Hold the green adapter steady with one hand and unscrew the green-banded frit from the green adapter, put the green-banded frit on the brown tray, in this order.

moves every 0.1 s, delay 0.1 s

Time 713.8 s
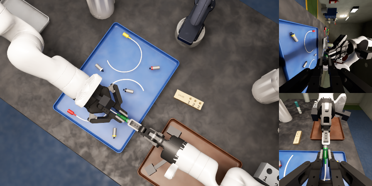C579 R488706268567561458447500415011e390605340 L497706262417519553479402504012e592619205

L501500499521495487500
L502500499521495487500
L502500500522495486500
L501500499522495486500
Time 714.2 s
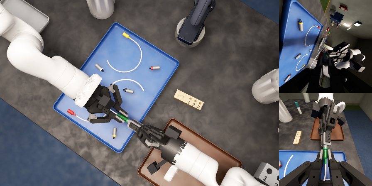C579 R488706268567561458447500415011e390605340 L497706262417519552461413470012e591619205

L501500499521495487500
L501500499521495487500
L502500500521495486500
L502500499521495486500
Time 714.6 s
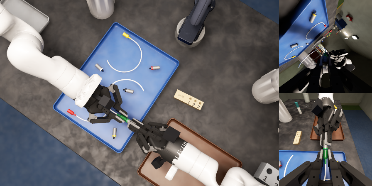C579 R488706268567561458447500415011e390605340 L497706262417519552449438441012e589618206

L502500499518496489500
L501500499509498494500
hold
L501500499500500500500
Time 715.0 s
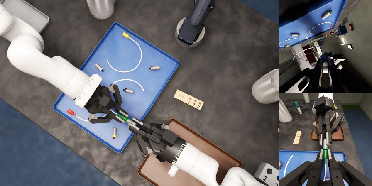C579 R488706268567561458447500415011e390605340 L497706262417519552445463426012e589618206

hold
L500500500
hold
hold
hold
L500500500500500500500
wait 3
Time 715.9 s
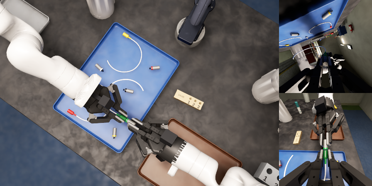C579 R488706268567561458447500415011e390605340 L497707262417519552445463425012e588618206

L501500500500500500510
hold
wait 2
L500500499498500501500
L500499499491503506500
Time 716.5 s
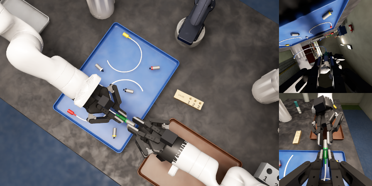C579 R487706268567562458447500415011e390604340 L497707262417519552445463425022e589618206

L501499499483505511500
L501500500479505513500
L501500501479505514500
L500500500479505514500
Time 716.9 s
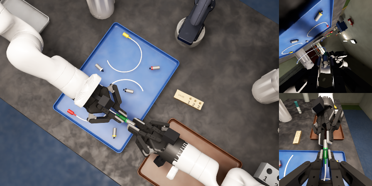C579 R488706268567562458447500415011e390604340 L497706262417519552447441439022e589618206

L500500500479505514500
L499500501479505513500
L500500500479505513500
L500499500478505514500
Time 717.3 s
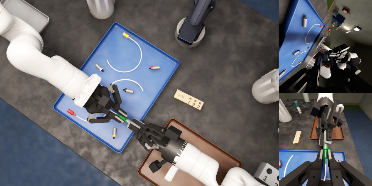C579 R488706268567562458447500415011e390604340 L497707262417519552459415466022e590619205

L500500499478505514500
L500500500479505513500
L500500500479505513500
L500500501479505513500e505503497
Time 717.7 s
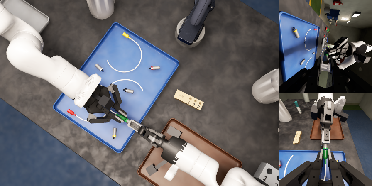C579 R488706268567562458447500415011e390604340 L497706262417519552477403500022e591619205

L499500500479505514500
L500500500479505514500
L500500500479505513500
L500500500479505513500
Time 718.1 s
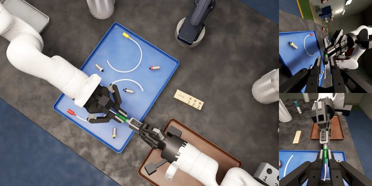C579 R488706268567562458447500415011e390604340 L497706262417519552499406533022e593620204

L500500500479505514500
L500500500479505514500
L500500500479505513500
L500500500479505513500
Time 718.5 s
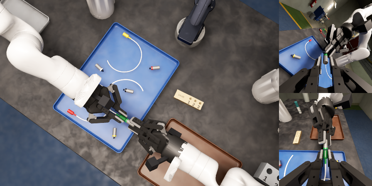C579 R488706268567562458447500415011e390604340 L497706262417519553521423561022e593621203

L500500500479505514500
L500500500479505514500
L500500500478505513500
L499500501478505513500
